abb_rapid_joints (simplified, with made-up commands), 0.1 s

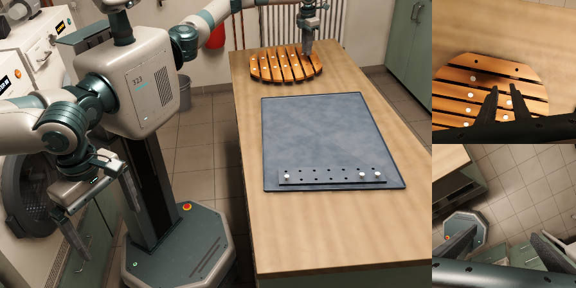R joints -5 113 17 124 -65 87 -143, 403 -450 243, 0 0 -100, 0 -100 0, 128. L joints 75 103 -78 79 -87 88 29, 309 829 93, 0 1 -100, 79 -61 0, 28. Torso joints 671. Base. Camera 901 -672 791, -51 62 -60, 82 56 -12
T_ROB_R: MoveAbsJ [-4.6,112.7,16.9,123.6,-64.7,86.9,-142.8], v10, fine, tool0;
T_ROB_R: g_MoveTo 128.0;
T_ROB_L: MoveAbsJ [75.2,102.8,-77.6,79.3,-86.7,88.1,29.1], v10, fine, tool0;
T_ROB_L: g_MoveTo 27.6;
Set_torso [670.7];
Set_base [0.0,0.0,0.0];

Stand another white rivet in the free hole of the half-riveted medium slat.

T_ROB_R: MoveAbsJ [-4.5,112.6,16.8,123.6,-64.7,86.9,-142.8], v10, fine, tool0;
T_ROB_L: MoveAbsJ [74.4,100.7,-75.8,87.9,-87.0,88.7,39.8], v400, fine, tool0;
Set_base [0.0,0.1,0.0];
